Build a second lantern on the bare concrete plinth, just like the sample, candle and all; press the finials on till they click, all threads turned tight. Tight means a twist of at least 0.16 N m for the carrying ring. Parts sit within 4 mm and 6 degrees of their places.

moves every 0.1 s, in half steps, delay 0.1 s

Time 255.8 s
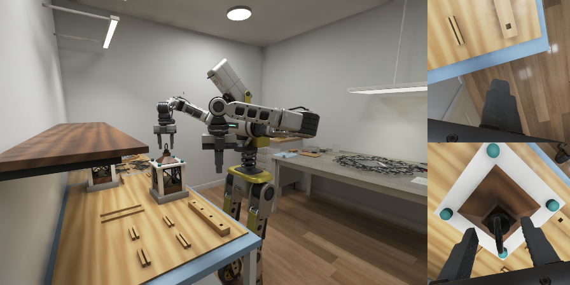C510 R434554506500600500600500505052e438491578 L504554407500600500600500507000e574514410

R500500500500386500500
R500500500500384500500e493516502
R500500500500384500500
R500500500500384500500
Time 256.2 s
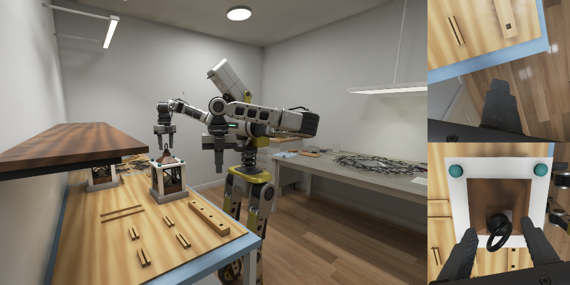C510 R434554506500600500560500580052e436495578 L504554407500600500600500507000e574514410

R499500502500384500500e494514501
R497500500500386500500
R500500500500386500500
R500502500500384500500
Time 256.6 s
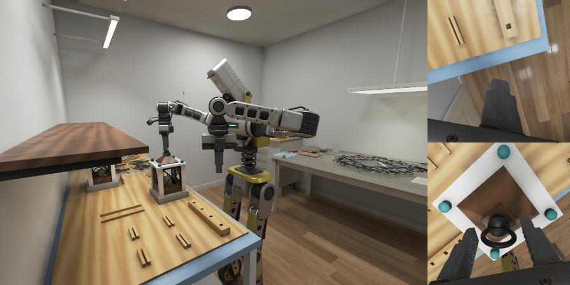C510 R433554506500600500478500597052e435498578 L504554407500600500600500507000e574514410

R500500500500384500500e497510500
R501500498500384500500
R501500498500392500500
R500500500500434500500
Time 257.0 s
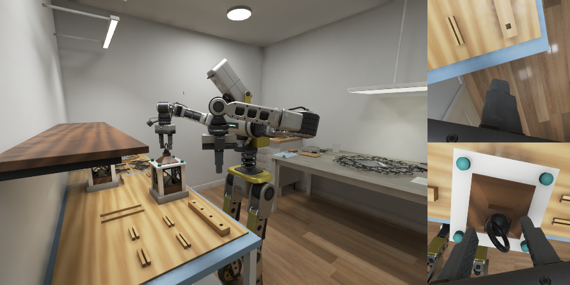C510 R434554506500600500411500545052e434502578 L504554407500600500600500507000e574515410

R499500502500478500500
hold
hold
R501500498500510500460
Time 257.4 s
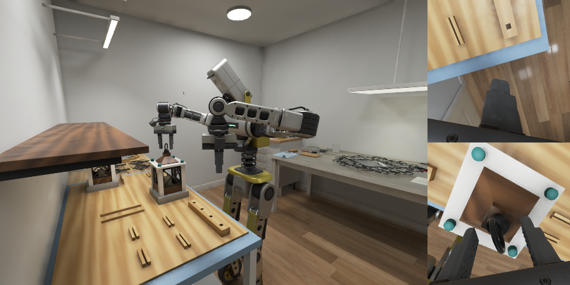C510 R433554506500600500404500527052e433503578 L504554407500600500600500507000e574515410

R500500500500524500460
R500500500500560500460e503490500
R500500500500596500481
R500500500500612500500e506482499
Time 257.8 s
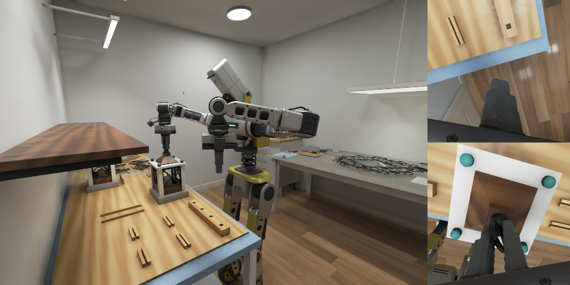C510 R433554506500600500418500557006e434502578 L504554407500600500600500507000e574514410

R500500500500616500500
R500500500500616500500
R500500500500616500500e506484499
R500500500500616500500
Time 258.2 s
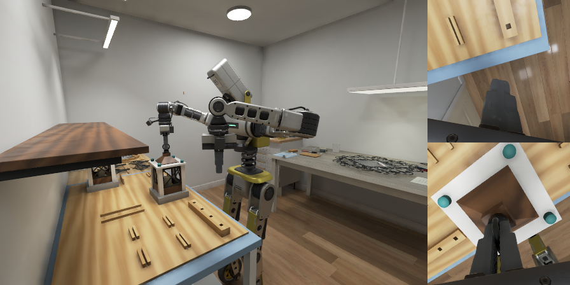C510 R434554506500600500491500600005e434499578 L504554407500600500600500507000e574514410

R500500500500616500500
R500500500500614500500e507482500
R500500500500614500500
R500500500500616500500
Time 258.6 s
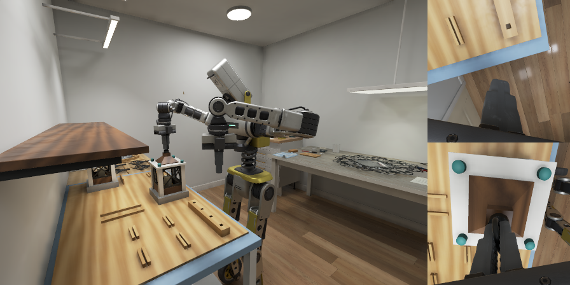C510 R434554506500600500570500571005e436495578 L504554407500600500600500507000e574514410

R500500500500616500500e510480497
R500500500501616498500
R500500500500606500540
R500500500500558500540
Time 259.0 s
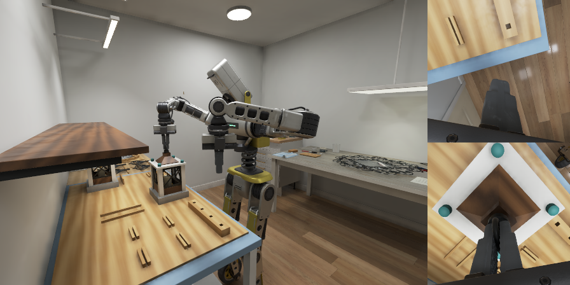C510 R434554506500600500600500492005e438491578 L504554407500600500600500507000e574515410

R500500500500500500535
R500500500500444500500e496506499
R500500500500404500500
R500500500500388500500
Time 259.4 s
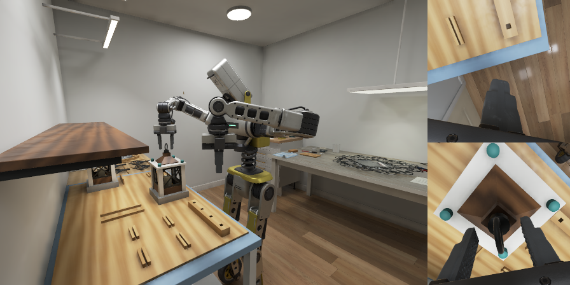C510 R434554506500600500600500505052e438491578 L504554407500600500600500507000e574514410

R499500502500384500500e493518502
R500500500500384500500
R500500500500384500500
R500500500500386500500e494514501
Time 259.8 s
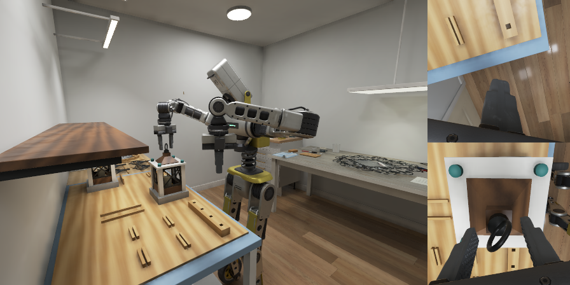C510 R434554506500600500560500580052e436495578 L504554407500600500600500507000e574515410

R500500500500386500500
R500500500500384500500
R500500500500384500500e494516498
R500500500500384500500
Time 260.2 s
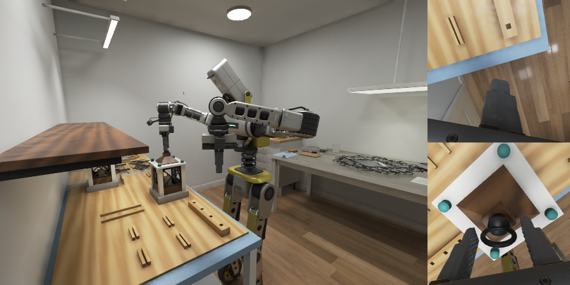C510 R434554506500600500477500597052e435499578 L504554407500600500600500507000e574515410

R500500500500384500500e497508500
R500500500500386500500
R500500500500396500460
R500502500500442500460
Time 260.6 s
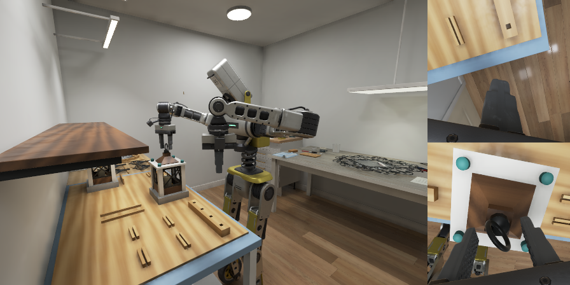C510 R434554506500600500411500546052e434501578 L504554407500600500600500507000e574514410

R500500500500500500460
R500500500500556500478
R500500500500596500500e504486501
R500500500500612500500
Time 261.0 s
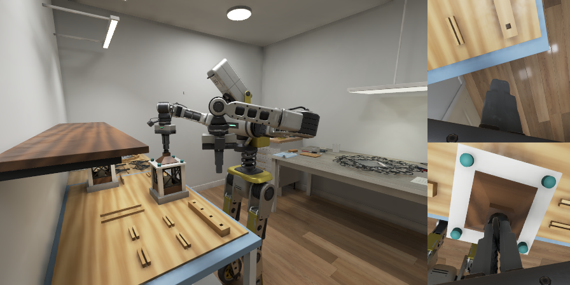C510 R434554506500600500418500557005e433502578 L504554407500600500600500507000e574514410

R500500500500616500500
R500500500501616498500e506484499
R500500500501616498500
R500500500500616500500
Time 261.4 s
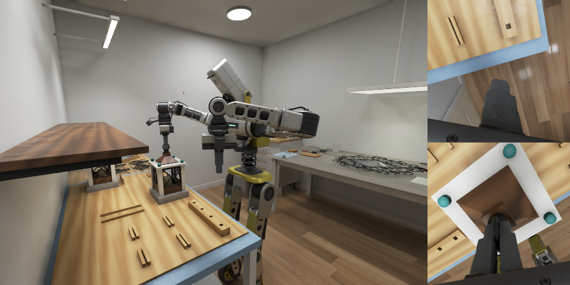C510 R434554506500600500491500600005e435499578 L504554407500600500600500507000e574515410

R500502500500616500500e506484499
R500500500500616500500
R500500500500616500500
R500500500500614500500e508480499
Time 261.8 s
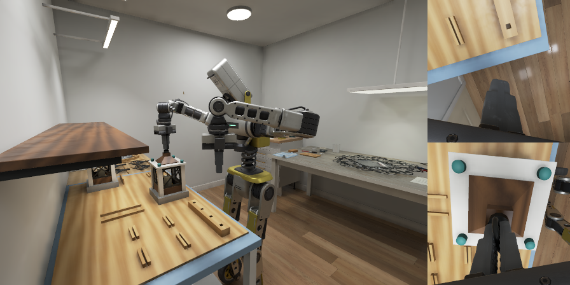C510 R434554506500600500571500571005e436496578 L504554407500600500600500507000e574514410

R500500500500614500500
R500500500501616498500
R500500500500608500500e510480497
R500500500500568500500
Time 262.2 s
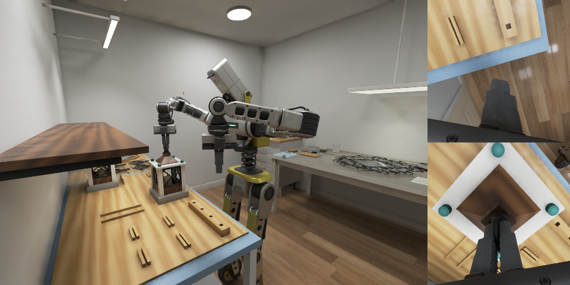C510 R433554506500600500600500492005e437492578 L504554407500600500600500507000e574514410

hold
hold
hold
R500500500500492500540
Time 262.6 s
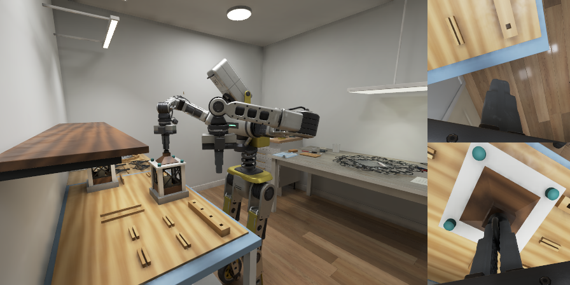C510 R434554506500600500596500473005e438490578 L504554407500600500600500507000e574514410

R500500500500476500540
R499500502500440500540
R499502502500404500514
R500502500500388500500e493516500
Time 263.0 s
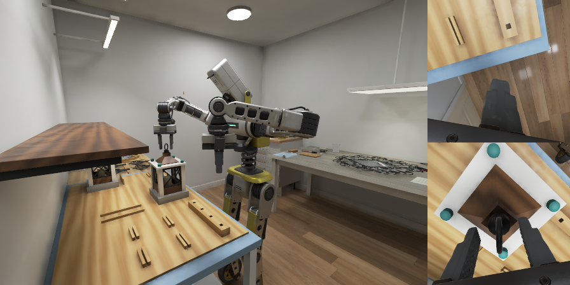C510 R433554506500600500600500505052e438491578 L504554407500600500600500507000e574514410

R500500500500384500500
R500498500500384500500
R500500500500384500500
R500500500500386500500e496512499
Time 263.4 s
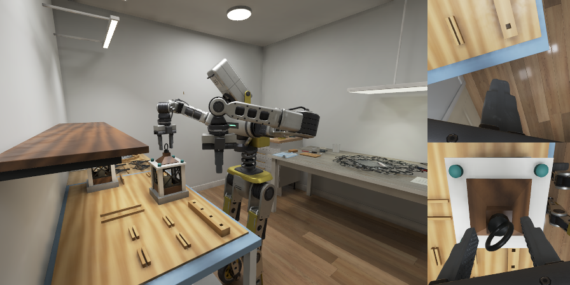C510 R433554506500600500560500580053e436496578 L504554407500600500600500507000e574514410

R500500500500386500500
R500500500500384500500
R500502500500384500500e494516498
R500500500500386500500
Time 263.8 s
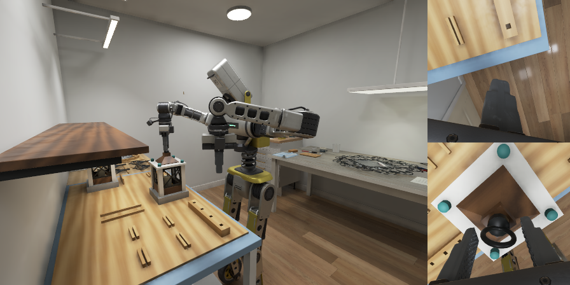C510 R433554506500600500477500597053e434499578 L504554407500600500600500507000e574515410

R500500500500386500500
R500500500500384500500e497510498
R500500500500394500460
R500500500500442500460
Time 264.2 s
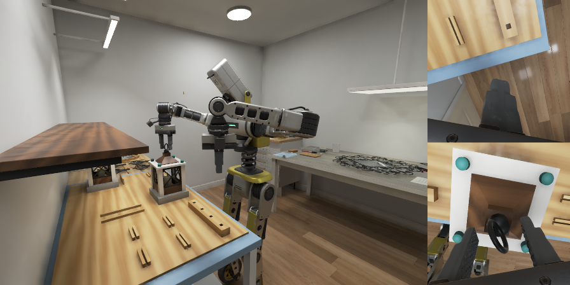C510 R433554506500600500411500546052e433502578 L504554407500600500600500507000e574514410

R500500500500500500462
R500500500500556500500
R500500500500596500500e504486498
R500500500501612498500
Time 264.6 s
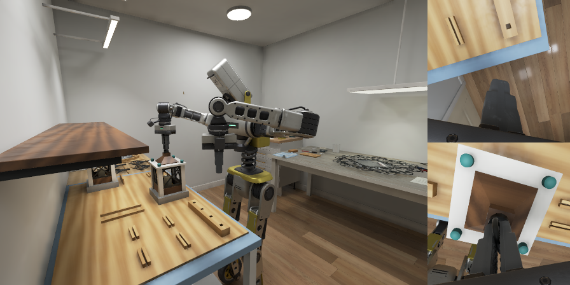C510 R433554506500600500418500557006e433503578 L504554407500600500600500507000e574514410

R500500500501616498500
R500500500500616500500e506484499
R500500500500616500500
R500500500500616500500
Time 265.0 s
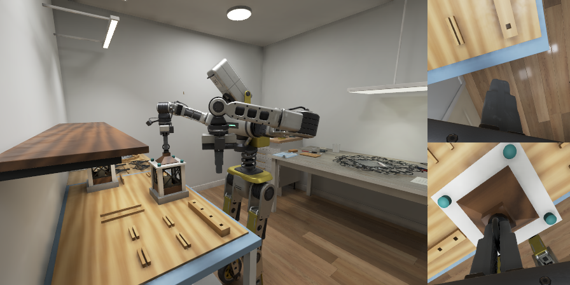C510 R433554506500600500491500600005e434499578 L504554407500600500600500507000e574514410

R500500500501616498500e507482498
R500500500501616498500
R500500500500616500500
R500502500500616500500e508480499
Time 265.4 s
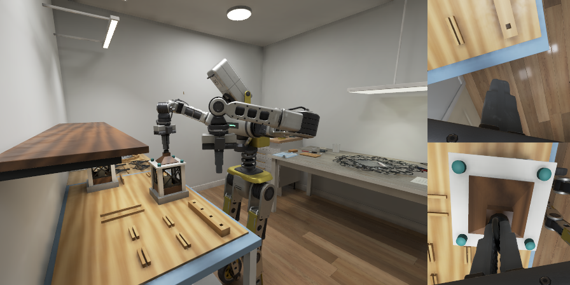C510 R433554506500600500571500571005e436496578 L504554407500600500600500507000e574515410

R500500500500614500500
R500500500500614500500
R500500500500606500540
R500500500500558500540
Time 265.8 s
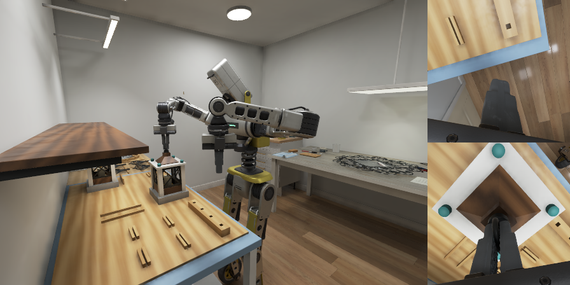C510 R433554506500600500600500492005e437492578 L504554407500600500600500507000e574514410

R500500500500500500535
R500500500500444500500e497506500
R500500500500404500500
R500500500500388500500
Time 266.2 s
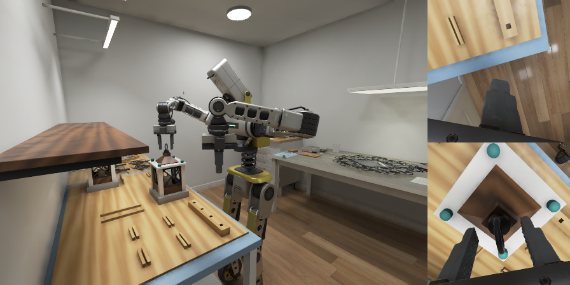C510 R433554506500600500600500505052e438492578 L504554407500600500600500507000e574515410

R500502500500386500500e493516502
R500500500500384500500
R500500500500384500500
R500500500500384500500e494514501
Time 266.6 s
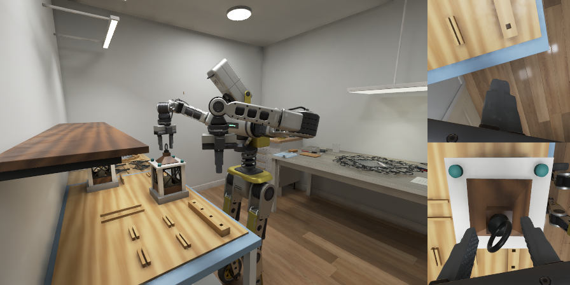C510 R434554506500600500560500580052e436495578 L504554407500600500600500507000e574515410

R500500500500384500500
R500500500500386500500
R500502500501386498500
R500500500500384500500e496512499
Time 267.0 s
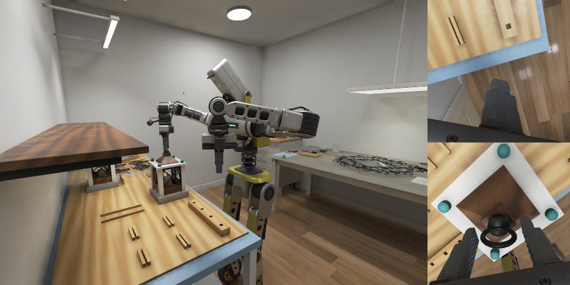C510 R434554506500600500478500597052e434499578 L504554407500600500600500507000e574515410

R500500500500384500500
R500500500500384500500
R500500500500394500500e497510500
R500500500500434500500
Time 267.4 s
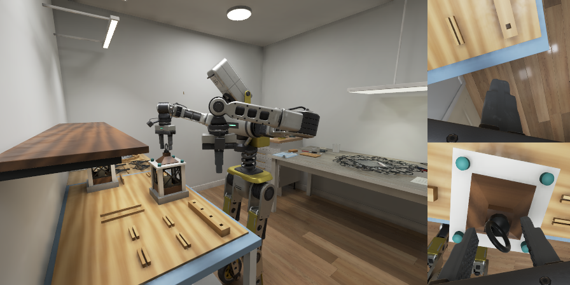C510 R433554506500600500411500546052e433503578 L504554407500600500600500507000e574514410

R500500500500476500500
hold
hold
R500500500500510500460
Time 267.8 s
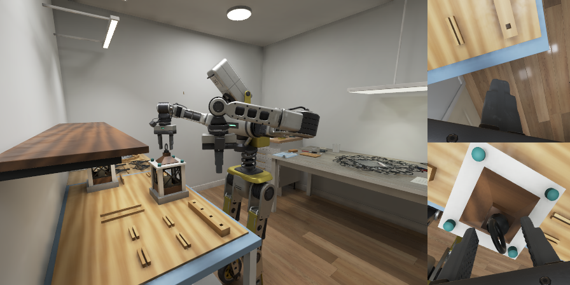C510 R433554506500600500404500527052e433503578 L504554407500600500600500507000e574514410

R500500500500524500460
R500500500500556500460
R500500500500588500486
R500500500500602500500e506484499
